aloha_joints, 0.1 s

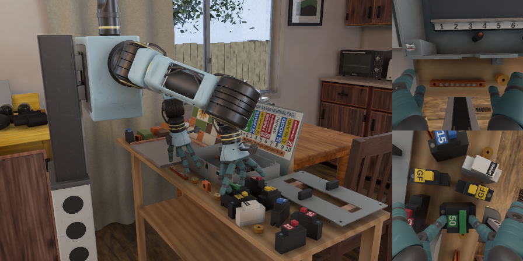R joints 65 63 -95 127 -126 87 52, 355 -260 63, 8 -24 -97, -95 -31 0, 112, tips 19 -92 115, 19 92 115, -19 27 131, -19 -27 131. L joints 74 28 -113 125 -128 78 21, 300 59 37, 14 2 -99, 10 -100 0, 112, tips 19 92 115, 19 -79 123, -19 -70 129, -19 69 129. Torso joints 746. Base. Camera -147 -1078 497, 39 88 -26, 91 -41 -2
[1.293, 0.493, -1.967, 2.180, -2.227, 1.355, 0.366, 1.00, 0.019, 0.092, 0.115, 0.019, -0.079, 0.123, -0.019, -0.070, 0.129, -0.019, 0.069, 0.129, 1.128, 1.099, -1.659, 2.225, -2.203, 1.524, 0.907, 1.00, 0.019, -0.092, 0.115, 0.019, 0.092, 0.115, -0.019, 0.027, 0.131, -0.019, -0.027, 0.131, 0.746, 0.000, 0.000, 0.000]

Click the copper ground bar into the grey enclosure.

[1.282, 0.497, -1.978, 2.176, -2.250, 1.342, 0.370, 1.00, 0.019, 0.092, 0.115, 0.019, -0.085, 0.120, -0.019, -0.075, 0.126, -0.019, 0.076, 0.127, 1.128, 1.099, -1.659, 2.225, -2.202, 1.524, 0.907, 1.00, 0.019, -0.092, 0.115, 0.019, 0.092, 0.115, -0.019, 0.009, 0.126, -0.019, -0.009, 0.126, 0.746, 0.000, 0.000, 0.000]
